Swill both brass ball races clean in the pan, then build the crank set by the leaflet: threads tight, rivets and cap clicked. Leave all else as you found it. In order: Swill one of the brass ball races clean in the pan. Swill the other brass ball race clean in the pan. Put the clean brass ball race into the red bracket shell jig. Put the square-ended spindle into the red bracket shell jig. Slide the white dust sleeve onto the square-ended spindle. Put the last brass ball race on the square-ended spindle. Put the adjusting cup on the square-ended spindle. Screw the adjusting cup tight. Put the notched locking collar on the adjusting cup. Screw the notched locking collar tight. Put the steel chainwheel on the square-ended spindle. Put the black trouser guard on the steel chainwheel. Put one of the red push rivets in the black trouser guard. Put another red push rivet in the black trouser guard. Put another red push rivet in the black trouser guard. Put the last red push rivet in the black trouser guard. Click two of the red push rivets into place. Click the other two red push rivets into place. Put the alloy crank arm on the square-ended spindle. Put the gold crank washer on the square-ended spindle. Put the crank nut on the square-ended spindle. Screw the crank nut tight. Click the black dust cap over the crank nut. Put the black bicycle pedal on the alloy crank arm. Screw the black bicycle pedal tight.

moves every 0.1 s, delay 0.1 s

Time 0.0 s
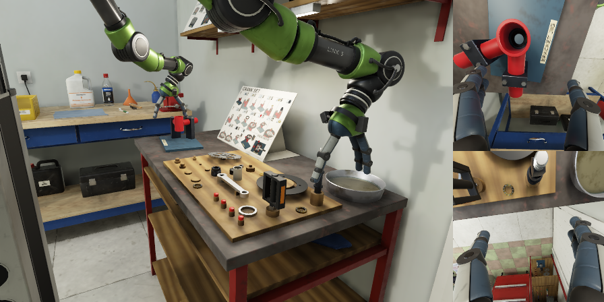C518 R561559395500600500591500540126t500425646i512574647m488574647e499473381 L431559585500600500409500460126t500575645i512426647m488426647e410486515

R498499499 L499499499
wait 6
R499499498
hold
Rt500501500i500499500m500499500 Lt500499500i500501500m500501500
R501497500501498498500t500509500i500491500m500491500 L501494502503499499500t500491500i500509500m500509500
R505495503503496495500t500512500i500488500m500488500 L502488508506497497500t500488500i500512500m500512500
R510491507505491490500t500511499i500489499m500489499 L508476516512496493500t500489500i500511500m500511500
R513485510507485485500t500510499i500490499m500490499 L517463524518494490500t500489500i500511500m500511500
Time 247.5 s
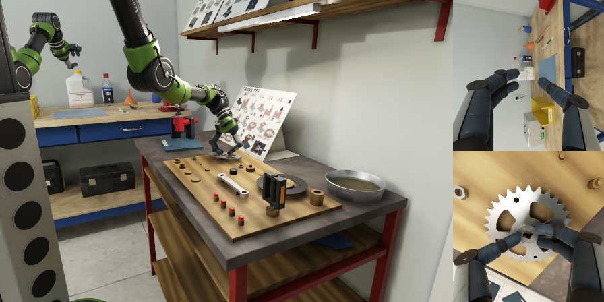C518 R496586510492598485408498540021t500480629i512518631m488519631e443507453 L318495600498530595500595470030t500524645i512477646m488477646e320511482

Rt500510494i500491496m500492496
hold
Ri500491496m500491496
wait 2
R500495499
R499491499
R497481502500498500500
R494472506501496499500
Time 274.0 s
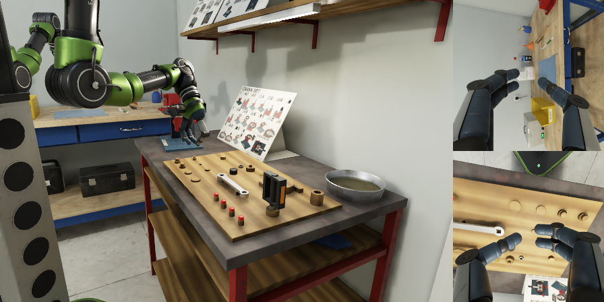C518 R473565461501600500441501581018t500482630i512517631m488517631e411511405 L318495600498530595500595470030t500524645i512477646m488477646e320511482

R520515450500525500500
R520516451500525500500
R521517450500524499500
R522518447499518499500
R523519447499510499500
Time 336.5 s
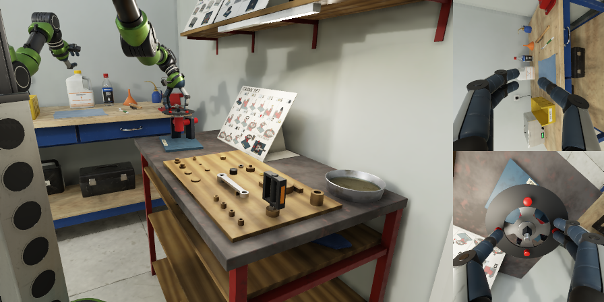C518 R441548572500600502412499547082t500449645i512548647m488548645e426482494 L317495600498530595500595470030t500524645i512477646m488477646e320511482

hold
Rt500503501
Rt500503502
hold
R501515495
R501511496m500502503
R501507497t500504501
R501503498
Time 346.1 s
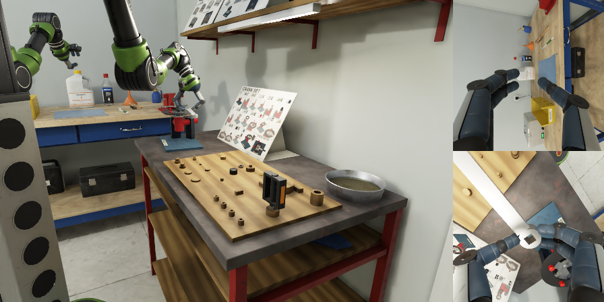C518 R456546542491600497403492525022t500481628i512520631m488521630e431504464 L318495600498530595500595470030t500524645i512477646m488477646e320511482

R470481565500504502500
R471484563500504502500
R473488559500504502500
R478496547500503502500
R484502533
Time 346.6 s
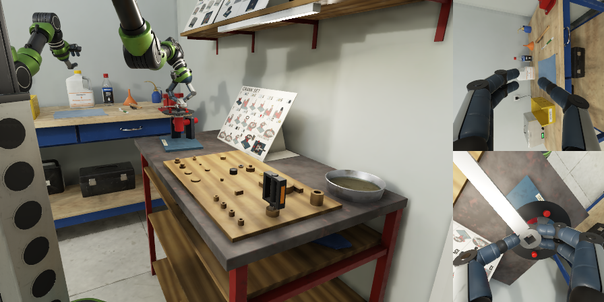C518 R445541568488599496405490530022t500481628i512520631m488521630e429488489 L318495601498530595500595470030t500524645i512477646m488477646e320511482

R492504517
hold
hold
Rt500510496i500488493m500488494
hold
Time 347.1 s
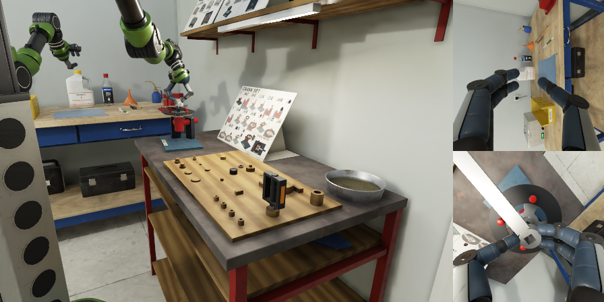C518 R443543573488599497405489530022t500481628i512520631m488521630e429483493 L318495600498530595500595470030t500524645i512477646m488477646e320511481

R500499499
hold
hold
R500500499500501499500
R500502499499501497500
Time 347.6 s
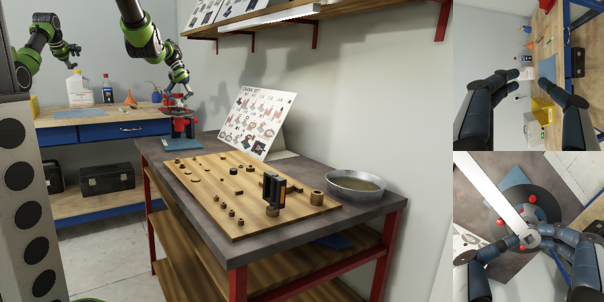C518 R442543573488599497405490530023t500480629i512520631m488520630e428483493 L318495601498530595500595470030t500524645i512477646m488477646e320511482

R500504499498501496500
R500505499498501497500
R500505499499501498500
R500506499
R501506498
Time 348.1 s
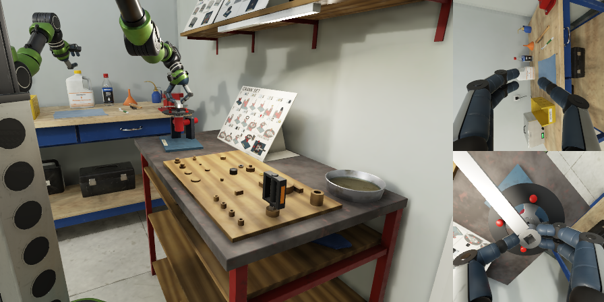C518 R442545573492600495405494532023t500480629i512520631m488520630e428481495 L318495601498530595500595470030t500524645i512477646m488477646e320511482

R501505498
R501505498
R500505498
R500506498
R500506498
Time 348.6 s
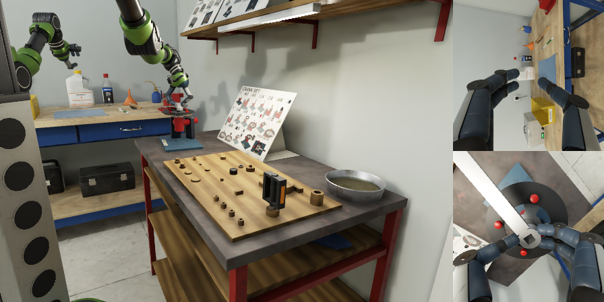C518 R442548573492600495405494532023t500480629i512520631m488520630e428481495 L318495600498530595500595470030t500524645i512477646m488477646e320511482

R501506498
R501505499
R501505498
R500506498
R500506498
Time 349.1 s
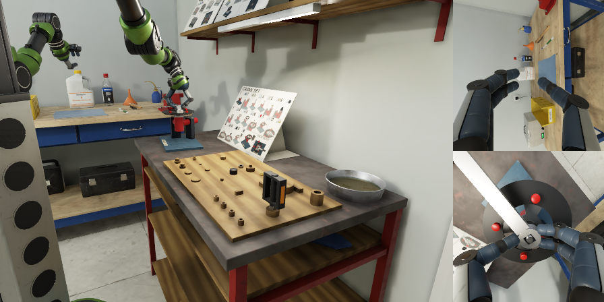C518 R442551573492600495405494532023t500480629i512520631m488520630e428480496 L318495600498530595500595470030t500524645i512477646m488477646e320511482

R500506499
R500505498
R500505498
R500504498
hold
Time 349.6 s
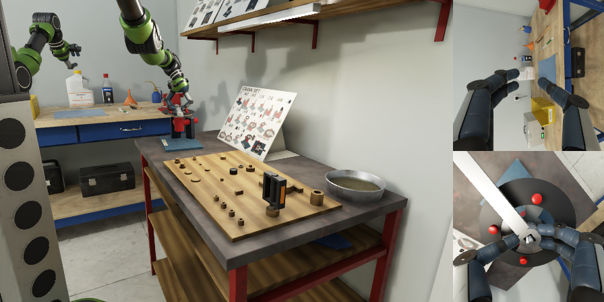C518 R442553573492600495405494532022t500480629i512520631m488520630e428479497 L318495600498530595500595470030t500524645i512477646m488477646e320511482

R500498498
hold
R501499498
hold
hold
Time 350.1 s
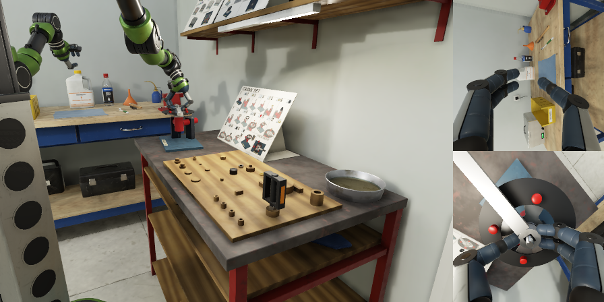C518 R442553573492600495405494532023t500480629i512520630m488520630e428480496 L318495601498530595500595470030t500524645i512477646m488477646e320511482

hold
Rt500506498i500493496m500493497
Rt500501500i500499500m500499500
Rt500499500i500501500m500501500
Rt500497500i500503500m500503500
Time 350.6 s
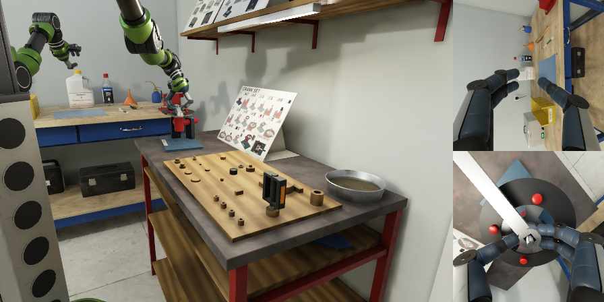C518 R442553573492600495405494532024t500479629i512520631m488521630e428480496 L318495600498530595500595470030t500524645i512477646m488477646e320511482

Rt500496500i500504500m500504500
Ri500504500m500504500
Rt500497500m500502500
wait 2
Rt500499500
hold
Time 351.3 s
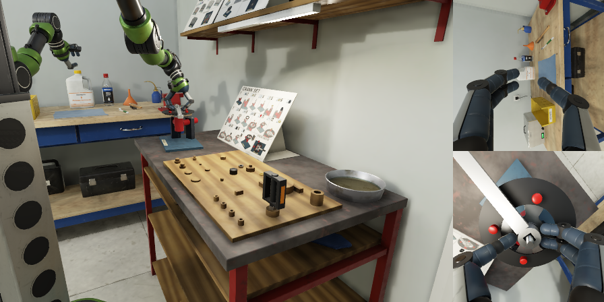C518 R442553573492600495405494532034t500474629i512525631m488525630e428479496 L318495600498530595500595470030t500524645i512477646m488477646e320511482

hold
R500489498
R501479497
R506471491500499500500
R514471482500498499500
R526478467500496499500
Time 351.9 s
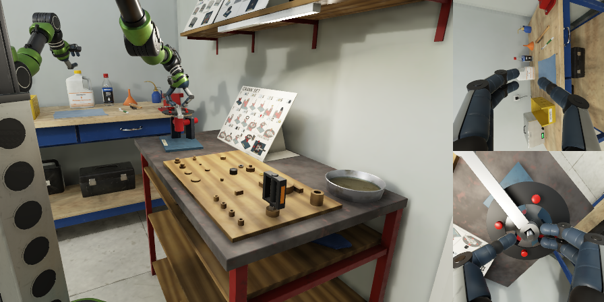C518 R444546571492600495405494531034t500474629i512525631m488525630e428483493 L318495601498530595500595470030t500524645i512477646m488477646e320511482

R536487455500495498500t500504500i500495499m500496500
R542496446500494498500t500505500m500495500
R545501443500493498500t500505500i500495500m500495500
R545506443500493498500t500505500i500495500m500495500
R545508443500493497500t500501500i500499500m500499500
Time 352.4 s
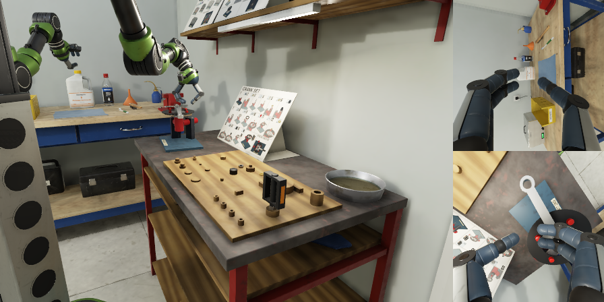C518 R459543552495600495403496523023t500479629i512520631m488520630e433499474 L318495600498530595500595470030t500524645i512477646m488477646e320511482

R544511444501493497500t500506497i500496498m500496498
R544512444501493497500t500502499i500498499m500499499
R544514444501493497500t500505498i500496499m500496499
R544515444500494497500t500499502i500500501m500500501
R543516445500493498500t500501500i500499500m500499500
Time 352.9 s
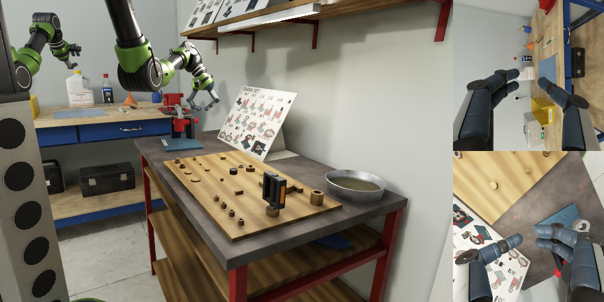C518 R477548529499600496401499514015t500484628i512516629m488516629e435509453 L318495600498530595500595470030t500524645i512477646m488477646e320511482

R543517446501493498500t500498502i500501501m500501501
R543518446501493498500
R543519445501494497500
R542520446501494497500
R542522446501494497500
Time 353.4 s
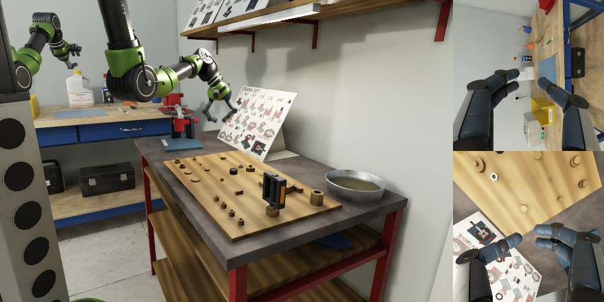C518 R495556507501600497400502504017t500482630i512517630m488517630e432513436 L318495600498530595500595470030t500524645i512477646m488477646e320511482

R541523447501493497500
R541525447501493497500
R541526448501494497500
R541528448501494497500
R540531449501494497500
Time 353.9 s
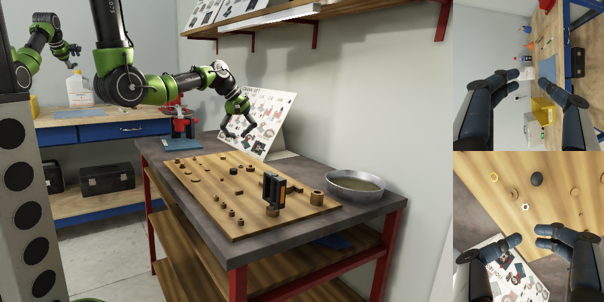C518 R511566486504600499400504495018t500482630i512517630m488517630e428514427 L318495600498530595500595470030t500524645i512477646m488477646e320511482

R539534450501494497500
R536538454501494498500
R532541458501495498500
R524540469501496498500
R515535480
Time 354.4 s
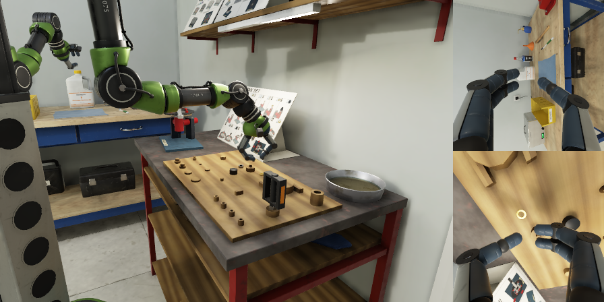C518 R525582468506600501401507487018t500482630i512517630m488517630e429514426 L318495600498530595500595470030t500524645i512477646m488477646e320511482

R507523490
hold
hold
hold
hold
hold
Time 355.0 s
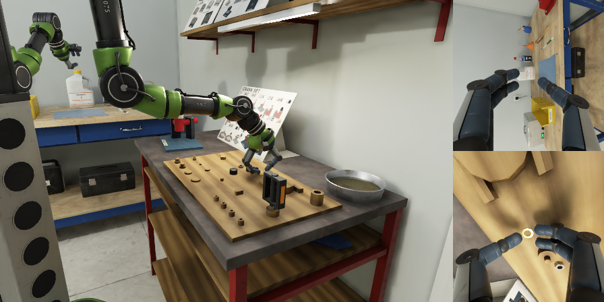C518 R527588465508600501401508487018t500482630i512517630m488517630e430514426 L318495600498530595500595470030t500524645i512477646m488477646e320511482

hold
hold
R499499500
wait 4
R501501500
R501502501
R502504502
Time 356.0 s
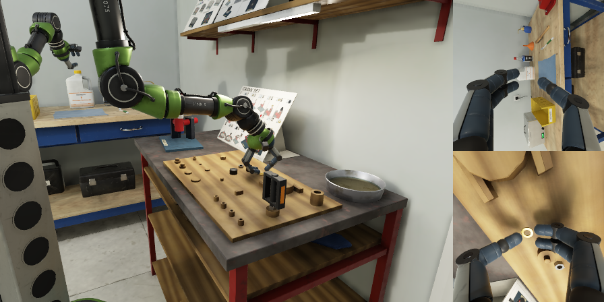C518 R527588466508600501401508487018t500482630i512517630m488517630e430514426 L318495600498530595500595470030t500524645i512477646m488477646e320511482

R501505502
R501505501
R500505500
R499505499
R499505499
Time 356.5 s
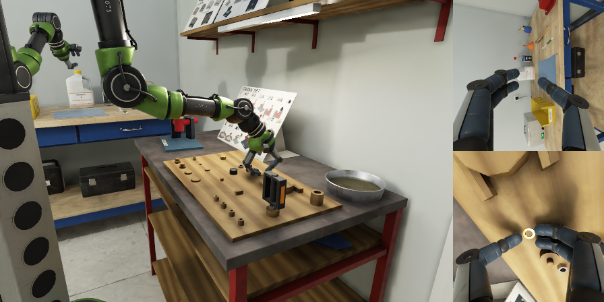C518 R528590467508600501401508486018t500482630i512517630m488517630e431513427 L318495600498530595500595470030t500524645i512477646m488477646e320511482

hold
R500499499
R500499499m500500501
Ri500501501
hold
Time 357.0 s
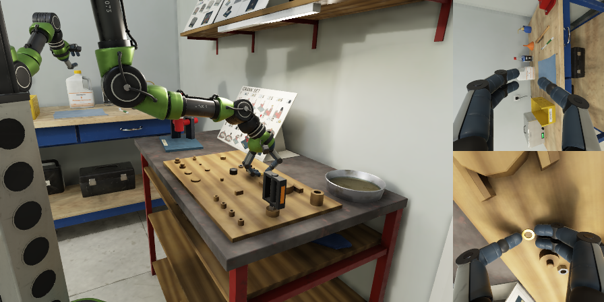C518 R528590467508600501401508486018t500482630i512517630m488517630e431513427 L318495600498530595500595470030t500524645i512477646m488477646e320511482

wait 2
Rt500503500i500498500m500498500
Rt500505500i500495500m500495500
Rt500505500
Rt500505500i500495500m500495500
Rt500505500i500495500m500495500
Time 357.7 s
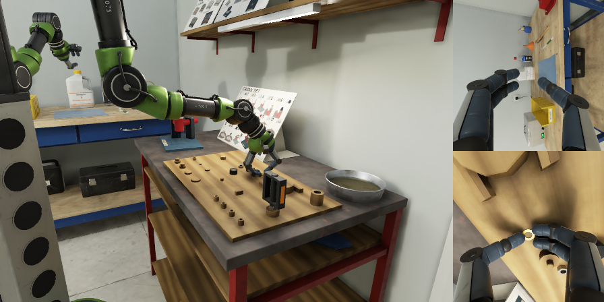C518 R528590466508600501401508487008t500487630i512512631m488512631e431513427 L318495600498530595500595470030t500524645i512477646m488477646e320511482

Rt500501500i500495500m500499500
Rt500500499i500494499m500500499
Ri500494499
Rt500502498i500499499m500498499
Rt500505498i500500499m500497499
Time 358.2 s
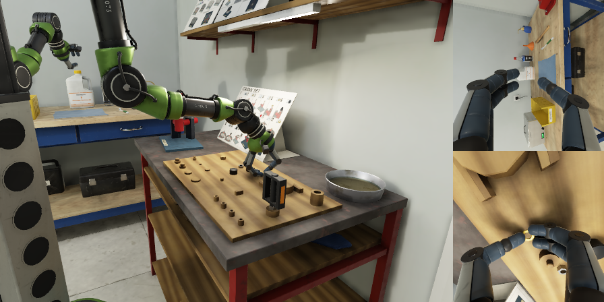C518 R528590466508600501401508487006t500487630i512508631m488512631e431513427 L318495600498530595500595470030t500524645i512477646m488477646e320511482

Rt500507497i500499498m500495498
Rt500506498
R499501499t500505497
Rt500503498m500496498
R500500499m500499500
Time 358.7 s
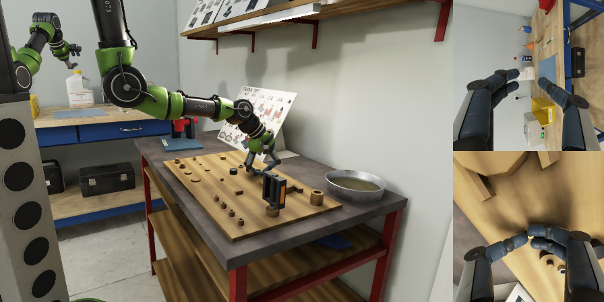C518 R528590466508600501401508487000t500491628i512507629m488508629e431513427 L318495600498530595500595470030t500524645i512477646m488477646e320511482

Ri500500501
hold
R500500500
Rt500501500i500500501
Rt500502500m500499500
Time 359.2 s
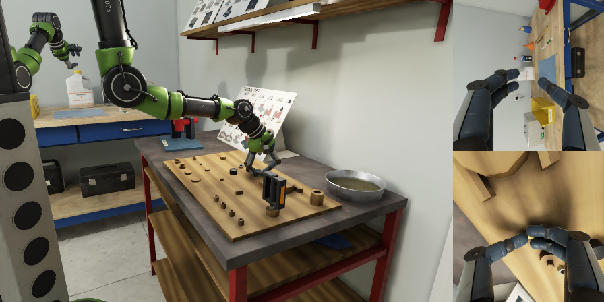C518 R528590467508600501401508487000t500491628i512506629m488509629e431513427 L318495600498530595500595470030t500524645i512477646m488477646e320511482

R500499499i500499501
hold
Rt500501499i500499500m500499500
Rt500501500i500499500m500499500
Rm500499500
R499499499i500501500
R499497499t500495501i500505501m500504501
R499495498t500490501i500510501m500509501
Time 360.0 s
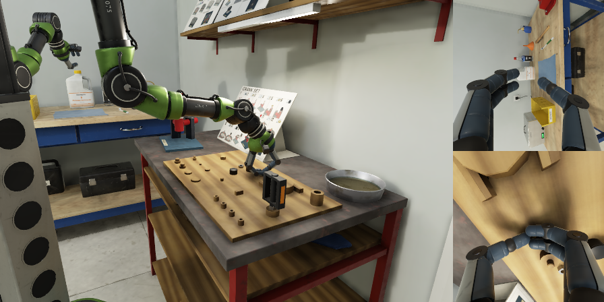C518 R528590466508600501401508487000t500493628i512505629m488507629e431513427 L318495600498530595500595470030t500524645i512477646m488477646e320511482

R499494498t500489501i500511501m500509501
R497494496t500493501
R496494496
R497495496
Rm500501500
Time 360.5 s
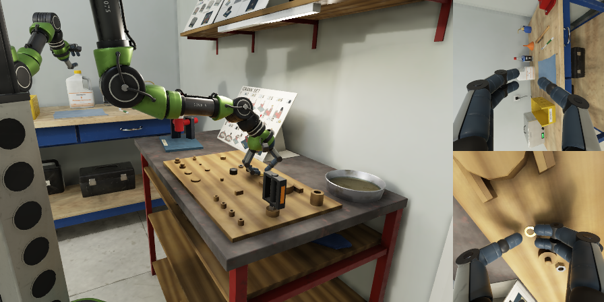C518 R527588466508600501401508487017t500482629i512517631m488516631e430514426 L318495600498530595500595470030t500524645i512477646m488477646e320511482

hold
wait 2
R499501499
R499504499
R499506499
R499507500
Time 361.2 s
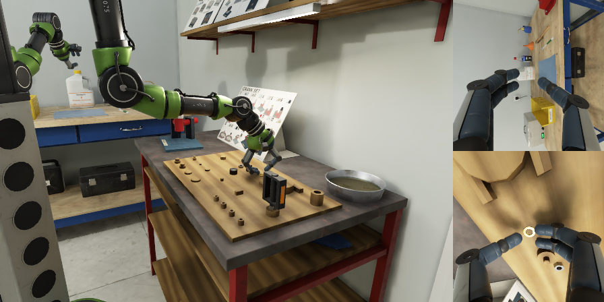C518 R527588465508600501401508486018t500482629i512517631m488517631e430514426 L318495600498530595500595470030t500524645i512477646m488477646e320511482

R500507500
R500506500
R500504499
R500499499
R500499499
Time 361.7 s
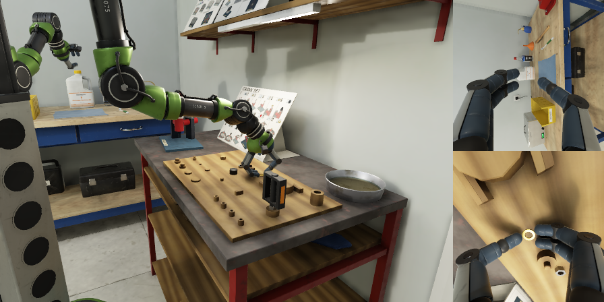C518 R527590465508600501401508486017t500482629i512517630m488517630e430514426 L318495600498530595500595470030t500524645i512477646m488477646e320511482

hold
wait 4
R499500499
R499501499
hold
Rt500501500
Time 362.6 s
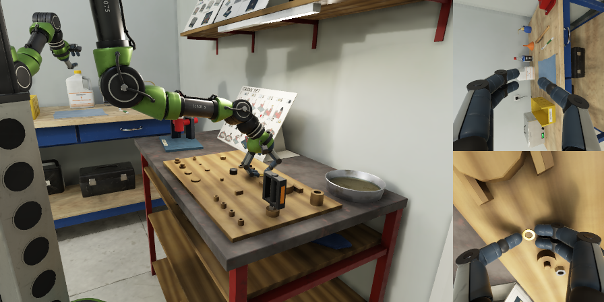C518 R527590465508600501401508486017t500482629i512517630m488517630e430514426 L318495600498530595500595470030t500524645i512477646m488477646e320511482

Rt500505500i500496500m500496500
R500501499
Rt500505500i500496501m500496501
Rt500505500i500496501m500496501
Rt500505500i500496500m500496500
Rt500500501i500495500m500500501
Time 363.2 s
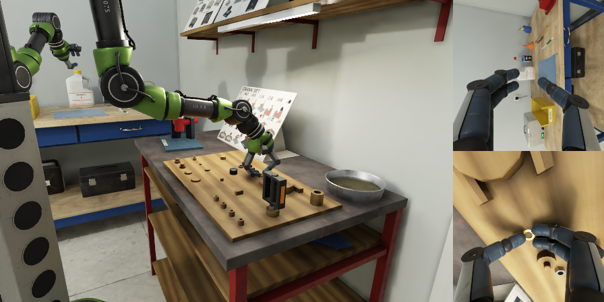C518 R527590465508600501401508486007t500488630i512512631m488512631e430514426 L318495600498530595500595470030t500524645i512477646m488477646e320511482

Rt500502498i500499499m500499499
Rt500504497i500497498m500497498
R500501499t500505497
hold
hold
R500495499
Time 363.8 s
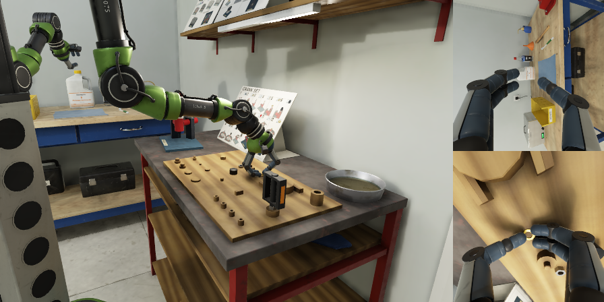C518 R527590465508600501401508486006t500488630i512511631m488512630e430514426 L318495600498530595500595470030t500524645i512477646m488477646e320511482

R499489500
R496476504
R490464510
R481457521
R472455532
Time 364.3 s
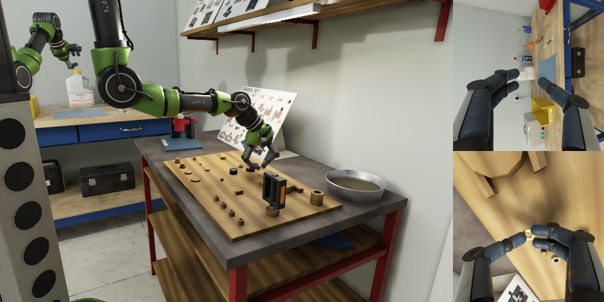C518 R524581468508600501401508486006t500488630i512511631m488512631e427514425 L318495600498530595500595470030t500524645i512477646m488477646e320511482

R465458541
R462462546
R460467549500499500500
R459470550
R457472551
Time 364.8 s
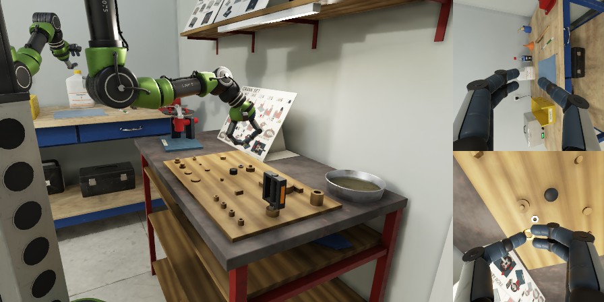C518 R510566487509600501401509486006t500488630i512511631m488512631e426514424 L318495600498530595500595470030t500524645i512477646m488477646e320511482

R457473551
R456475552
R457476553
R456478553
R456479553
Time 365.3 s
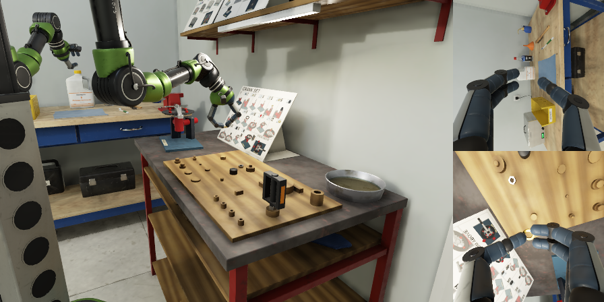C518 R493555509509600501401509486006t500488630i512511631m488512631e429513431 L318495600498530595500595470030t500524645i512477646m488477646e320511482

R455480553
R455481553
R455482554
R456483554
R455483554500499500500
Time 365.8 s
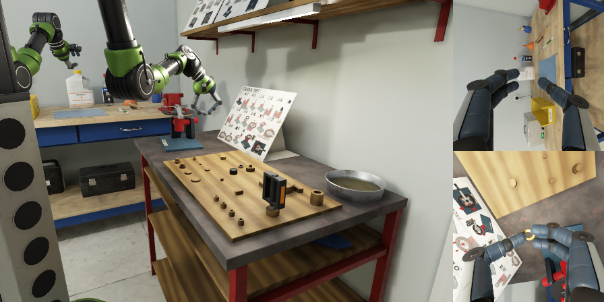C518 R475548531509600501401509486006t500488630i512511631m488512631e431511446 L318495600498530595500595470030t500524645i512477646m488477646e320511482

R455484554
R455485554
R455487554
R455488554
R455490554
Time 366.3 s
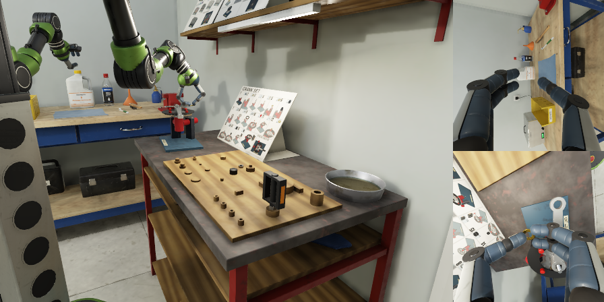C518 R457543554509600500402509485006t500488630i512511631m488512631e428504466 L318495600498530595500595470030t500524645i512477646m488477646e320511482

R456493552
R459496548
R467502538
R477506526
R488506513
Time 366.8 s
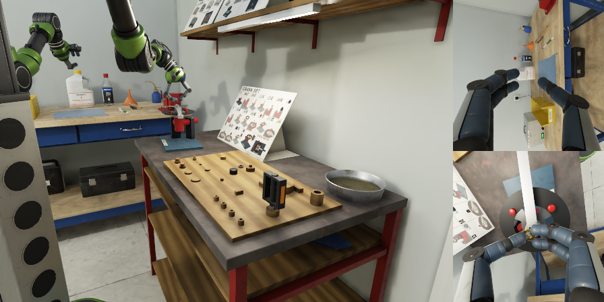C518 R442542573509600500402509485006t500488630i512511631m488512631e423492484 L318495601498530595500595470030t500524645i512477646m488477646e320511482

hold
hold
hold
hold
hold
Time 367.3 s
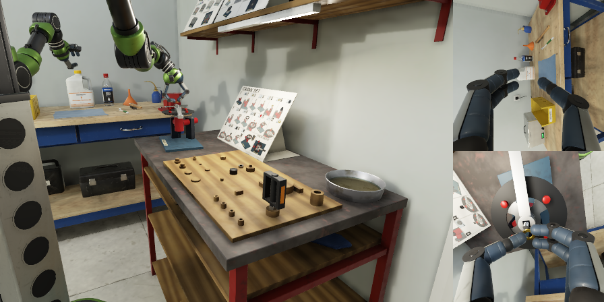C518 R441543575509600501402509485006t500488630i512511631m488512631e422491485 L318495601498530595500595470030t500524645i512477646m488477646e320511482

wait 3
R501499498
hold
hold
R502500498
R503501497
R504502496501500501500
R505503495502499501500
R505504495
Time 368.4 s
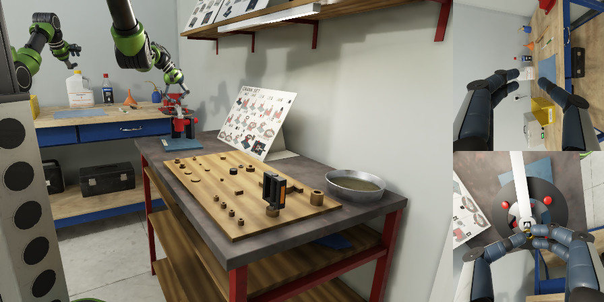C518 R441544574508600501402509485006t500488630i512511631m488512631e423492484 L318495601498530595500595470030t500524645i512477646m488477646e320511482

R504504495
R503504497501500500500
R501505498
R501506498
R501506498
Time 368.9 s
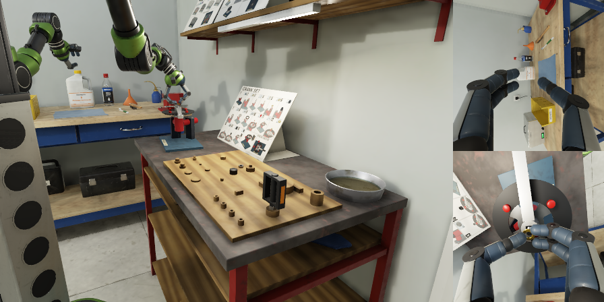C518 R443546573508600503402508484006t500488630i512511631m488512631e423493482 L318495600498530595500595470030t500524645i512477646m488477646e320511482

R501506498
R501506498
R500505499t500502499i500499499m500498499
R500503499t500499500i500499500m500499500
Rt500498500i500502500m500502500
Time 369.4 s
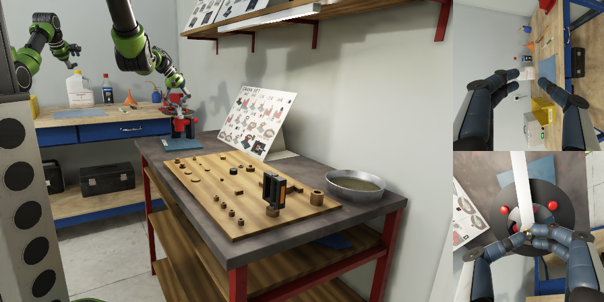C518 R443548573508600503402508484006t500488630i512512630m488512631e423493482 L318495600498530595500595470030t500524645i512477646m488477646e320511482

Rt500497500i500503500m500503500
Rt500496500i500505500m500505500
Rt500496500i500504500m500505500
hold
hold
